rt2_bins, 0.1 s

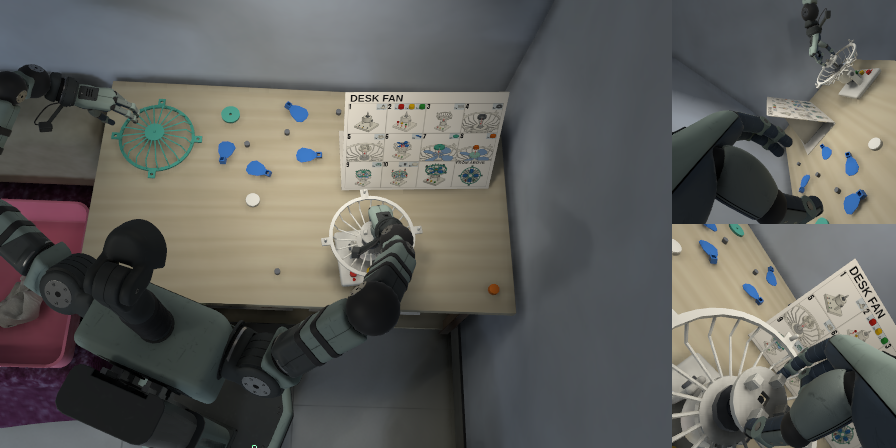R 487 -299 192, 0 0 -100, 86 51 0, 30, tips 13 8 105, 13 64 105, 5 37 52, -9 36 47. L 462 332 313, 14 -37 -92, -33 86 -39, 52, tips 12 -7 104, 20 -72 105, 5 -72 105, -8 -34 55. Base. Camera -70 -347 1580, 36 9 -93, 37 -93 5

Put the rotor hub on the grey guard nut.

0 128 128 124 128 128 128 207 128 128 128 128 128 128 128 128 128 128 128 128 128 128 128 128 128 128 90 128 128 128 128 128 128 128 128 128 128 128 128 128 128 128
